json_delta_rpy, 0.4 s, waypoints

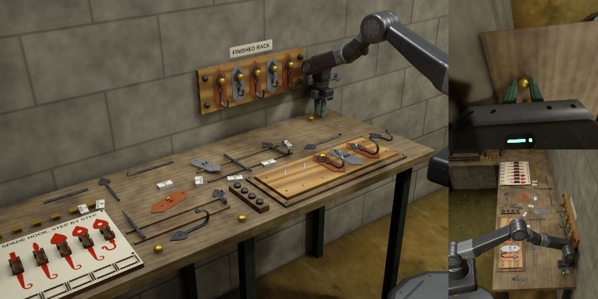R 768 -106 817, -1 0 -100, -99 16 1, 24. Base. Camera -402 1426 1572, 69 -58 -43, -66 -75 -5

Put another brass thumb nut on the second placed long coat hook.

{"arm": {"position": {"x": -2.8, "y": 1.9, "z": 26.6}, "rotation": {"roll": 0.0, "pitch": -0.3, "yaw": 1.5}, "grip": 0.13}}
